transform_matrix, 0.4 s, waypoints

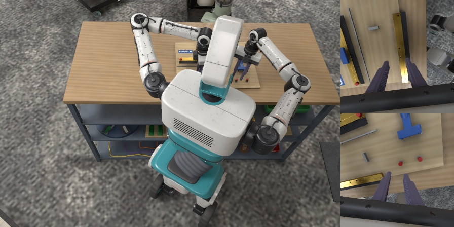R 474 6 80, -17 7 -98, 15 -98 -10, 34. L 361 180 96, 1 0 -100, -83 -55 -1, 45. Base. Camera -539 -177 1206, 46 27 -84, 53 -85 2
right matrix: 0.974 0.146 -0.174 0.474 0.161 -0.984 0.074 0.006 -0.161 -0.100 -0.982 0.080; gripper: 0.034
left matrix: 0.551 -0.834 0.006 0.361 -0.834 -0.551 0.002 0.180 0.002 -0.006 -1.000 0.096; gripper: 0.045
base: 0.000 0.000 0.000

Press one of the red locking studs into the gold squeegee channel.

right matrix: 0.845 0.534 -0.010 0.494 0.534 -0.845 0.003 0.008 -0.007 -0.008 -1.000 0.072
left matrix: 0.552 -0.834 -0.005 0.310 -0.834 -0.552 0.001 0.312 -0.003 0.004 -1.000 0.108
